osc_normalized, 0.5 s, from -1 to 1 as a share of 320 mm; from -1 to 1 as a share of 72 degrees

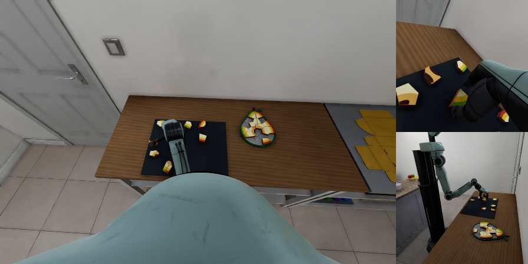R 532 188 903, 1 0 -100, 92 38 1, 26, tips 19 24 149, 20 86 150, 8 52 80, -13 49 71. Base. Camera 101 5 1632, 55 4 -83, 7 -100 0

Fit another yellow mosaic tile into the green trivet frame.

[0.033, -0.319, 0.024, -0.002, 0.003, -0.290, 0.81, 0.000, 0.000, 0.000, 0.000, 0.000, 0.000, 0.000, 0.004, -0.011, 0.000, 0.006, -0.010, 0.000, 0.000, 0.000]
